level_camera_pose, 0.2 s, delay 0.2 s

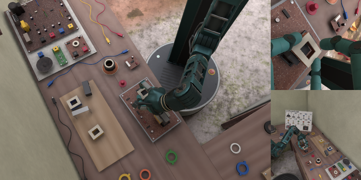R 32 849 279, -41 70 59, 50 -36 78, 40, tips 0 -35 152, 14 8 147, -30 17 153. Base. Camera 933, 0 95 31, 100 0 0
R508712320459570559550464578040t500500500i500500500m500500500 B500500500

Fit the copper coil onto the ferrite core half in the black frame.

R508714320459570559550464578025t500514496i501500500m517489493
